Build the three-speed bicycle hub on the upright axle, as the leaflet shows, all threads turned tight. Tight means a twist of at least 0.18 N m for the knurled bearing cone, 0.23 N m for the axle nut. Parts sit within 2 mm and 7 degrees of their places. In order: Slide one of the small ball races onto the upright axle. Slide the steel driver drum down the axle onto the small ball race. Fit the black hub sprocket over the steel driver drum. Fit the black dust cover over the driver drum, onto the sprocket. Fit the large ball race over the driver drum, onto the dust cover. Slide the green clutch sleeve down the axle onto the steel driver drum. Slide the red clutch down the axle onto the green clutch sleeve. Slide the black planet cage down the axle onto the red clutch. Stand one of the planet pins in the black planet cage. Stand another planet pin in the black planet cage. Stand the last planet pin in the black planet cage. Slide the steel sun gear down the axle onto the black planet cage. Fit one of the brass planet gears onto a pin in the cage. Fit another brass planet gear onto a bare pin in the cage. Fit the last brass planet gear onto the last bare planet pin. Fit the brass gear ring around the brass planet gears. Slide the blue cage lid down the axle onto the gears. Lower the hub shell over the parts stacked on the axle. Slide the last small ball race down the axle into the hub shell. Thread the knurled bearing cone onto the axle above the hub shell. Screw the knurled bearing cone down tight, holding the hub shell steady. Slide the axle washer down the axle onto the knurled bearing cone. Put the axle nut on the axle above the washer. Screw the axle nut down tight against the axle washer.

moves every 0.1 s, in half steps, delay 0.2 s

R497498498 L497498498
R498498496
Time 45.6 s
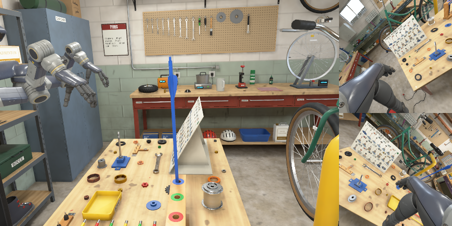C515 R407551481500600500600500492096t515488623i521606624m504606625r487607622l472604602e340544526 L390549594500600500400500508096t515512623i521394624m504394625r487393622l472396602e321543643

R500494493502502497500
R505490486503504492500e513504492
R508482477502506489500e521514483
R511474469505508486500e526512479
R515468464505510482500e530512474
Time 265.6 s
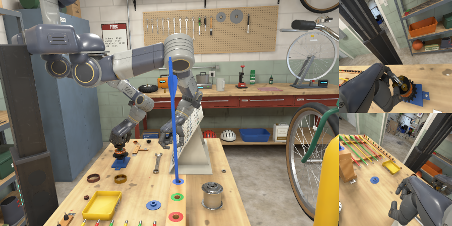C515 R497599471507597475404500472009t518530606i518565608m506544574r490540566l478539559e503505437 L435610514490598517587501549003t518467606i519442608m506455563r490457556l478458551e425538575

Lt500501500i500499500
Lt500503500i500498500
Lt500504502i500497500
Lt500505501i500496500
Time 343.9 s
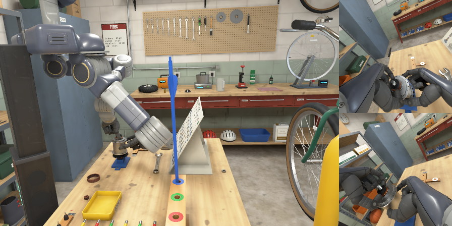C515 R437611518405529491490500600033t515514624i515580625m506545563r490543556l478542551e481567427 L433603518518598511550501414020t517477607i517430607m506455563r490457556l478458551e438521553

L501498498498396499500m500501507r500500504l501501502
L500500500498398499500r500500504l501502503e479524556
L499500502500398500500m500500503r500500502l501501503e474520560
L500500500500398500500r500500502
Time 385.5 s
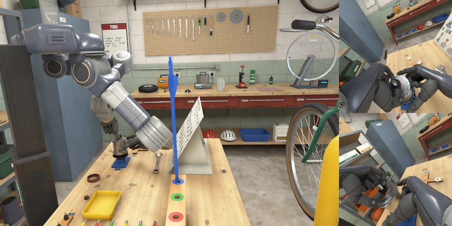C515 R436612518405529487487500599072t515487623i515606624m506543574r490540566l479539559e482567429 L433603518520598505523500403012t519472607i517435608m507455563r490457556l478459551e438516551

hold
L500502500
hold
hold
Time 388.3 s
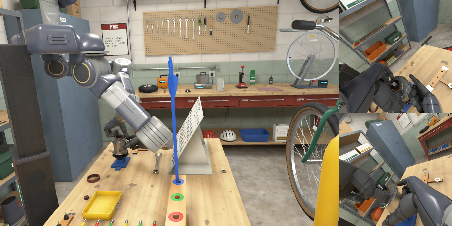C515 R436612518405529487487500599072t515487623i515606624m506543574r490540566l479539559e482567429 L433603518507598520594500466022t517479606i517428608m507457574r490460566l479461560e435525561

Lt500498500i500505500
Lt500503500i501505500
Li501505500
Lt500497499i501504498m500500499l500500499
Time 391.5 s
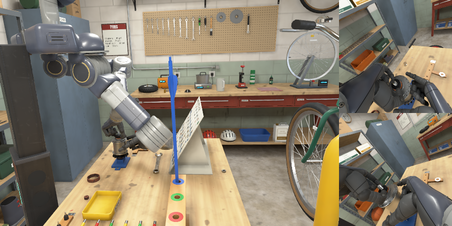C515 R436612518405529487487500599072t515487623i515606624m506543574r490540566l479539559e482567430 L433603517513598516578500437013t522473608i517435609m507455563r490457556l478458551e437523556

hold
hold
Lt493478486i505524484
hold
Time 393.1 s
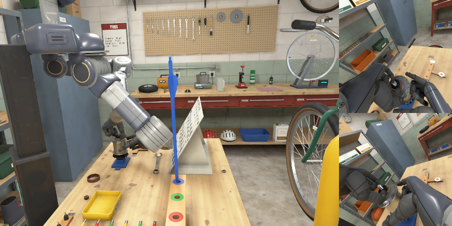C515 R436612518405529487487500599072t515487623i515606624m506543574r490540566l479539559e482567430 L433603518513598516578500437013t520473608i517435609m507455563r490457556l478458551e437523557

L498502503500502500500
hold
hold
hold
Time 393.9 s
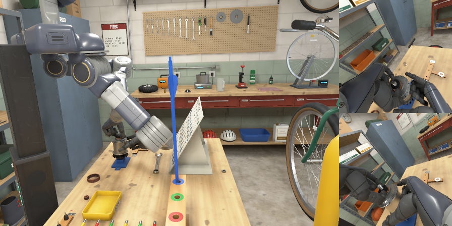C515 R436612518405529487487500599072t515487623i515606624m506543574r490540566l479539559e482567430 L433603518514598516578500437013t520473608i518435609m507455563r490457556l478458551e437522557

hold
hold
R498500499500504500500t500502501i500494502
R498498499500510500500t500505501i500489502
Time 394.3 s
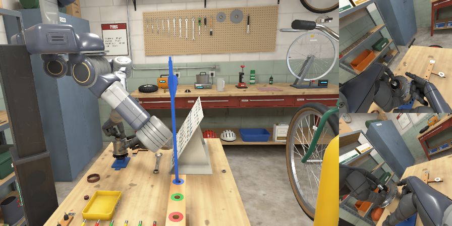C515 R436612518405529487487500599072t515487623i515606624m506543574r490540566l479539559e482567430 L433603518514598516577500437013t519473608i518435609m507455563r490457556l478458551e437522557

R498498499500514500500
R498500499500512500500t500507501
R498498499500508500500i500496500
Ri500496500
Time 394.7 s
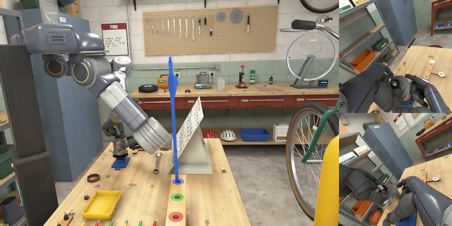C515 R436611518404529494493500600064t515491624i515596626m506543574r490540566l479539559e480567426 L433603518514598516577500437013t519473608i518435609m507455563r490457556l478458551e437522557

Ri500496500
Rt500501499i500496500
R499500502500494500500t500503500i500496500
R498500503501490498500t500505500i500496500
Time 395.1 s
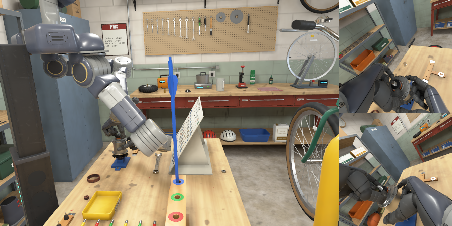C515 R436611518404529497497499600055t515497625i515591626m506543574r490540566l479539559e478568424 L433603518514598516577500437013t519473608i518435609m507455563r490457556l478458551e437522557

R498500503499488497500i500496500
R498500503498486499500t500504500i500496500
R497500505500486500500t500504500i500496500
R497500505500488500500t500504500i500496500
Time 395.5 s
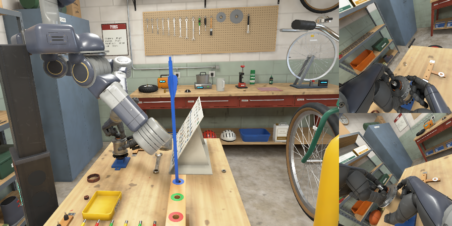C515 R436611518405529491490499600049t515501625i515586626m506543574r490540566l479539559e480567427 L433603518514598516577500437013t519473608i518435609m507455563r490457556l478458551e437522557

R496498502500488500500t500504500i500496500e516494523
R496498502500490500500t500504500i500500499 Lt495478485
Rt500504500i500501500
Rt500504500i500501500
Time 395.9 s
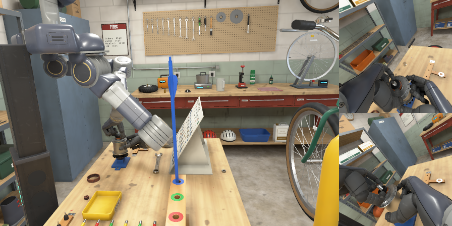C515 R436611518406529481481500598043t515505625i515583626m506543574r490540566l479539559e484567433 L433603518514598516577500437013t519473608i518434609m507455563r490457556l478458551e437522557

R498500499t500504500
Rt500504500
Rt500504500
hold
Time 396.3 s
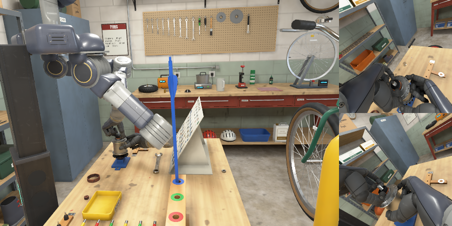C515 R436611518407529479478500598037t515511625i515584625m506543574r490540566l479539559e484567434 L433603518514598516578500437013t518473608i518434609m507455563r490457556l478458551e437523557

R498500503t500504500i501494500
Rt501519497i502479497m500500498r500500498l500500498
Rt502534492i503466492m500500497r500500497l501500497
Rt503539489i504463490m500500497
Rt503539488i504462488m500500497r500500497l501501497 Lt503476486i505526484
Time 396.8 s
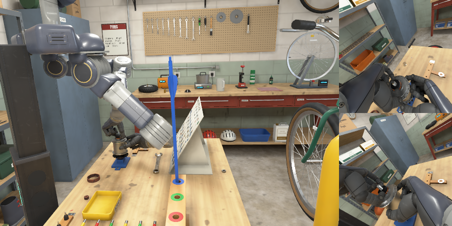C515 R436612518407529479478500598034t516513625i515581625m506543573r490540565l478539558e484567435 L433603518514598516578500437013t518473608i518434609m507455563r490457556l478458551e437523557

Rt503540488m500500497r500500497
Rm500500497l500500498 L497502501500508500500
Rm500500497r500500497l500500498 L496502502500516500500e503492492
L496502502500522500500
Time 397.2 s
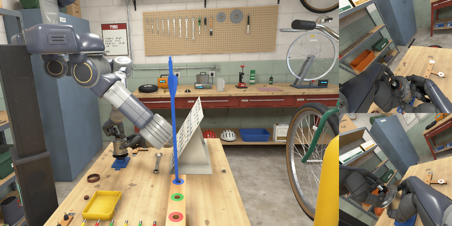C515 R436611519407529479478499598032t515514625i513579625m506543569r490540561l479540555e484567435 L433603518514598516576500435013t517473608i518434609m507455563r490456556l478458551e437522556

Rm500500497r500501497l500501498 L496502502500528500500
L498502503500530500500
Rm500500497l500501498 L498502503500528500500
Rm500501498r499501499 L501502503500520500500
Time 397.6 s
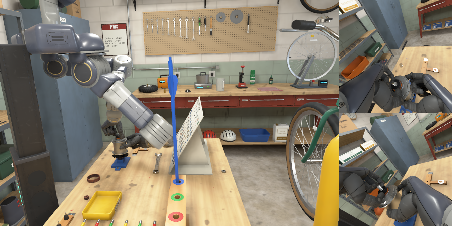C515 R436611519407529479478499598033t515513625i513579625m506543566r490541558l479540553e484567435 L433603518516598513564500423013t520473608i517435609m507455563r490456556l478458551e437521555

hold
hold
Rt502535491i506467492m500501499r500501499l500501500
Rt501532493i505470494m500501500 Lt497475485
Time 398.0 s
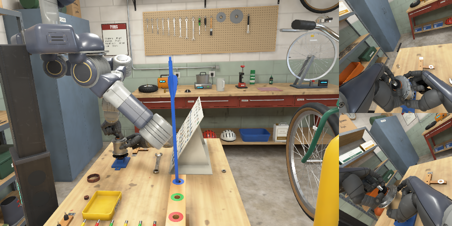C515 R436611519406529480479499598033t515513625i513579625m506545563r490542557l478541551e484567435 L433603518517598512556500417013t522474608i517435609m507455563r490456556l478458551e438520554

Rt500514500i502491502m500500503r500500501
Rt500496502i500513502m500499506r500499504l501499502
Rt500480500i500521500m500498508r500497505
Rt501480499i501524497m500499508r500500505l501498504
Rt500480496r500500504l501498506 Lt496475485
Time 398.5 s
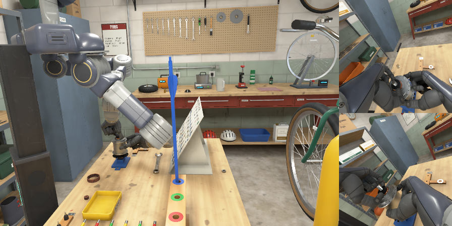C515 R436611518406529480479500598038t515511626i514585628m506544567r490541559l478541552e484567434 L433603518517598512556500417013t521474608i517435609m507455563r490456556l478458551e438520554

Rr500500504
Rr500499503l500499504
Rm500500501r500500502
Rl500500501
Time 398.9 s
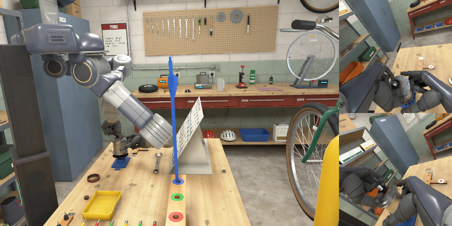C515 R436611519407529479478500598069t515489623i515603625m506543574r490540564l479539558e484567435 L433603518517598512556500417013t521474608i517435609m507455563r490456556l478458551e438520554

Rr500500501
Lt498482491i504519489
Lt499494498i501506498
Lt500501500i500499500
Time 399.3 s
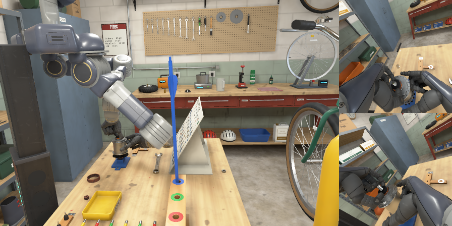C515 R436611519407529479478500598070t515488623i515604624m506543574r490540566l479539559e484567435 L433603518517598512556500417013t521473608i517435609m507455563r490456556l478458551e438520554

Lt500503500i500498500
Lt500504500i499496500
Lt499505500i499494500m500500501
Lt498508499i499490499m500501505r500501502l500500503
Lt497506499i499491499m500502507r500502504l500502505
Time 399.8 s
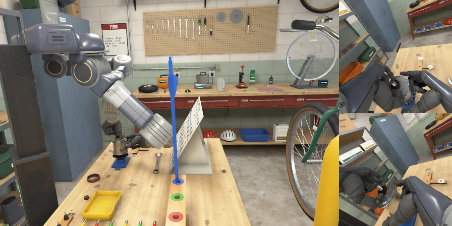C515 R436612519407529479478500598071t515488623i515604624m506543574r490540566l479539560e484567435 L433603518517598512555500417016t520476608i517433609m507455563r490456556l478458551e438520554

Lt497501499i499494499m500501507r500502505l501503505
Li500501499m499500506r500503505l501502504
Lr500503504l500500502
Lt500498500i500503500r500502503l500500502
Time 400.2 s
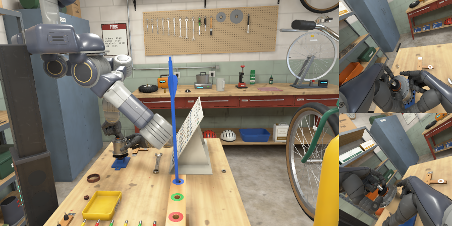C515 R436611519407529479478500598071t515488623i515604624m506543574r490540566l479539560e484567435 L433603518517598512555500417027t517483607i516423608m507457570r490458559l478460555e438520554

Lm500500501r500500502l500500502
Li500501500r500500502
hold
Lr500499501
Lr500499501
hold
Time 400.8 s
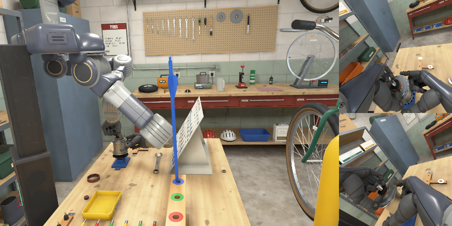C515 R436611519407529479478500598071t515488623i515604624m506543574r490540566l479539560e484567435 L433603518517598511555500417022t517479607i516427607m506457574r490460565l479460559e438520554

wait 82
R506498502 L496488499e501484498
R518496505 L492474497e501478498
R526484508502498494500e504498505 L484464492e501480498
R528470512503498488500e524474507 L475460488e501468491
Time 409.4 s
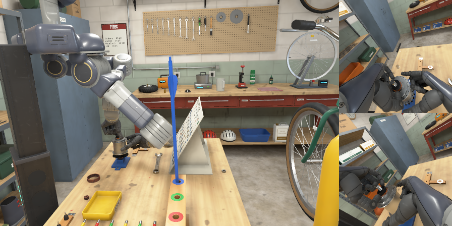C515 R437611519407529479478500598071t515488623i515604624m506543574r490540566l479539560e484566435 L433601518517598512555500417022t517479607i516427607m506457574r490460566l479460559e438519553

R520454513503498481500e539452502 L473460489500494500500e501458491
R511442512506496473500e539446495 L476466496499484502500t500497499i500504500e498468506
R507434512510496468500e536440493 L483474508497474505500t501495499i501505499e491484528
R508430513509494465500t500510502i500496501 L490480518497468505500t500497500i500503500e487492547
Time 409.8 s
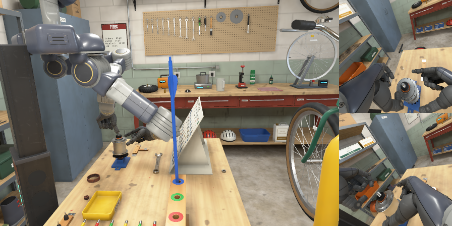C515 R444602522412543478476500597071t515488623i515604624m506543574r490540566l479539560e491558435 L428592516516598512560500420022t517479607i517427607m506457574r490460566l479460559e438511552

R519424515508494467500t500516501i499488501 L498484525495464504500t501495499i501505499e484494549
R532418517509494470500t500517497i500488501 L503490528496464502500t501490497i502510497m500500497r500500497l500500498
R546418517507496476500t500513492i500492499 L506494531496464502500t500501500i500502500m500500501r500500501l500501500
R558422515505496482500t501513484i500492490 L508498532496466502500i499496501r500500501
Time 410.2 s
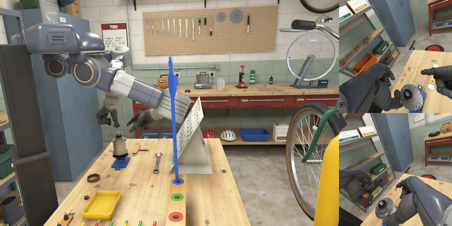C515 R448589524425563479472500596055t515499624i515595626m506543574r490540566l479539560e498546435 L427589520511599512576500435014t517474606i517432607m506457574r490460566l479460559e435509560

R567428512505496486500t501510486i500490485e517448511 L511500534496466502500l500500501e475498548
R573432510505496489500t501512490i501489483e514450512 L514502536496464502500l501500501e474498545
R577436511505496489500t501511496i502490490e510458517 L515504539497464501500
R580442511503496488500t500506499i501490496e508464520 L516506540497466501500
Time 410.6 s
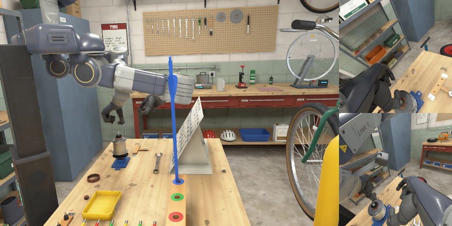C515 R463573527436574479469500595032t516515609i515581614m506543574r490540566l479539560e502532437 L430588527506599511591500458016t517475606i517431607m506457575r490460566l478461559e430509571

R585450507505496486500t500503499i500494499e507466522 L518508541497466501500
R589458504506496485500i500495500e505466521 L520510542497464501500
R590470498505494482500e506472526 L520514538497464501500
R593482495507492478500e506476523 L521516533498466499500
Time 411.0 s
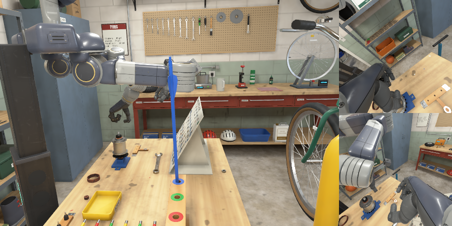C515 R482561529444581481467499594019t517523606i517571608m506543574r490540566l479539560e504523440 L434590536502599510599500484017t517476606i517430607m506457575r490460566l479461560e424510580

R594490493510492475500i500498499e504482519 L520516531498466499500
R594496489512492472500t500505499i501494498m500500498r500500498l500500498e504484519 L521518526498464499500
R593502488513488470500t500499500i500498499m500500499r500500499l500501500e500490517 L520522523498464499500
R592504485513488470500t501505499i501495499m500500498r500500498l500500499e500490517 L519522522498466499500
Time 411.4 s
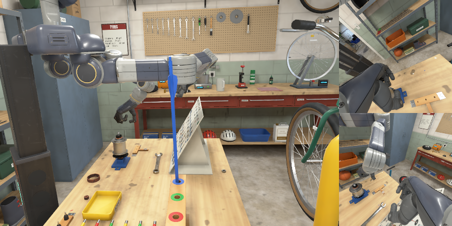C515 R505558528460590484461499592017t517524606i517568607m506543574r490540566l479539560e505518444 L440594543499600509599500512017t517476606i517430607m506457575r490460566l479461560e419513587

R591506484514488468500t500500501i499503501m500500501r500500501l500500501 L520524521497466498500
R586508483514486468500 L518526520497464498500
R583510481516486470500 L519526518498464499500
R578512481517488471500t500499500 L519524515498466499500
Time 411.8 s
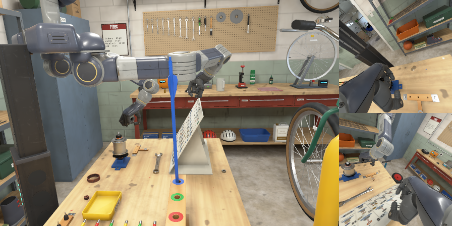C515 R527559525482598492453499588012t517527606i518566607m506543573r490540565l478539559e505516447 L445599548498600506592500539017t517476606i517430607m506457575r490460566l479461560e416517590

R569514479515490474500 L518526512497466498500e490520508
R557514480513490477500e498504506 L518528512498464496500
R541510486510492482500e502500508 L518528512499464497500
R524506492508496488500e503500507 L518528512499464497500
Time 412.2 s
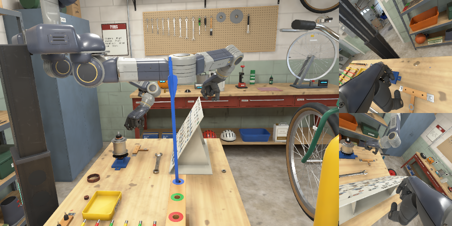C515 R545563522503600503445499583014t517526606i517568607m506543574r490540566l478539559e505517448 L449605551497600504578500562017t517476606i517430607m506457575r490460566l479461560e413523593

R509504497503498495500 L518530510498464499500
L519528511498464496500
L518530510498466496500
L519530508499466497500
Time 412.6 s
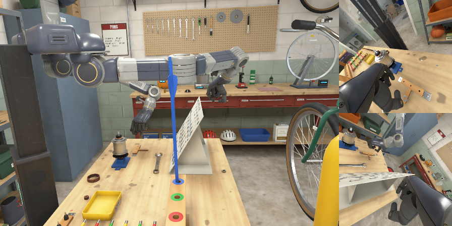C515 R550564520509599507442499582015t517526606i517568607m506543574r490540566l478539559e505517448 L454612554497600502558500581017t517476606i517430607m506457575r490460566l479461560e410528594

L517530507499464497500
L517530507499464497500e489520502
L518532505499464497500e493520500
L518532505499466497500e491524499
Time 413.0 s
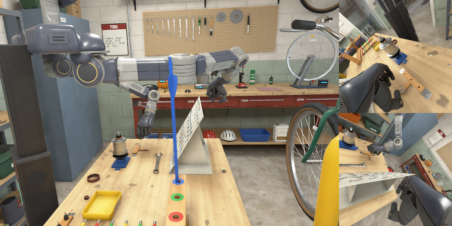C515 R550564520509599507442499582015t517526606i517568607m506543574r490540566l478539559e505517448 L459619555498600501534500594017t517476606i517430607m506457575r490460566l479461560e406534595

L514524505499472497500e490520500
L508516503499480497500
L503508502499490497500
L500502500501496498500
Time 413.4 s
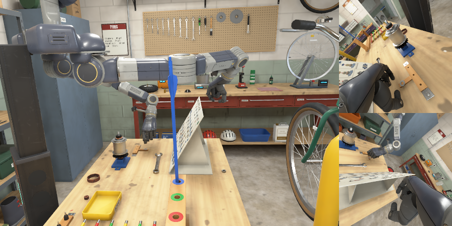C515 R550564520509599507442499582015t517526606i517568607m506543574r490540566l478539559e505517448 L463626557500600500509500600017t517476606i517430607m506457575r490460566l479461560e404538596

hold
hold
hold
hold
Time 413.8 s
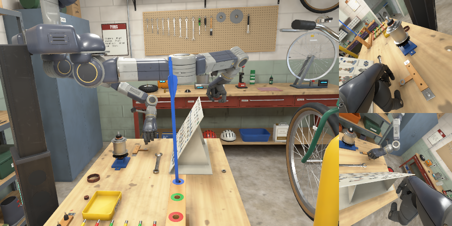C515 R550564520509599507442499582015t517526606i517568607m506543574r490540566l478539559e505517448 L464626557500600500508500600017t517476606i517430607m506457575r490460566l479461560e403539596

hold
R496496499 L496498499
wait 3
L493506496
L488514489
L484524484
